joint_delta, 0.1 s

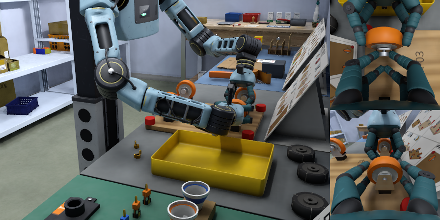R joints 21 32 -33 70 121 -72 -12, 465 -94 929, 1 98 -21, 100 -1 0, 62, tips 18 -39 131, 19 39 131, -19 39 131, -19 -40 131. L joints 35 13 -49 85 56 -78 45, 464 -44 920, -1 -51 -86, -100 1 0, 17, tips 18 14 131, 19 -19 131, -19 -8 130, -19 4 130. Torso joints 803. Base. Camera 658 -1171 1316, -35 87 -34, 93 37 -1

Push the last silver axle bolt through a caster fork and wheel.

R500500500499500499500504t500497500i500503500m500503500r500497500 L500500500500500500500504t500503500i500497500m500497500r500503500 B500500500
